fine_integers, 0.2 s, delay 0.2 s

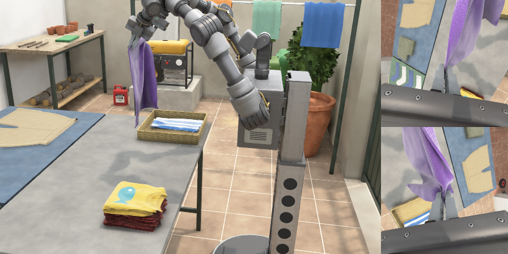R 607 -115 594, 50 15 -85, 87 -9 49, 6. L 610 116 594, 49 -16 -86, -87 -8 -49, 4. Base. Camera 64 1799 923, 15 -92 -37, -99 -17 1
60689,-11492,59407,20311,19386,7013,610,61027,11608,59369,-20269,19576,-7031,432,0,0,0

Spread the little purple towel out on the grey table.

60776,-11463,59340,20282,19423,6979,453,61083,11764,59230,-20318,19525,-6996,0,0,0,-4
